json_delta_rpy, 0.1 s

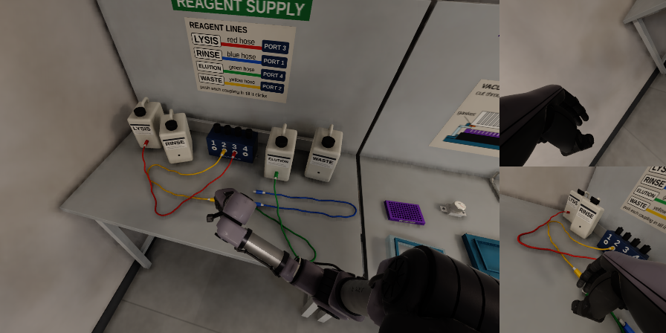R 510 -390 911, 16 7 -99, 74 -67 7, 23, tips 15 28 125, 22 66 126, 5 66 125, -11 40 66, -27 38 59. L 481 373 1050, 5 26 -97, -100 -3 -6, 23, tips 15 -28 125, 22 -66 125, 5 -66 126, -11 -40 66, -27 -38 59. Base. Head -60 48. Camera 200 -68 1639, 34 -58 -75, -86 -50 0

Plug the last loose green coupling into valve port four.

{"left": {"grip": 0.25}, "base": {"forward": 4.9, "left": -16.7, "turn_left": -1.0}}
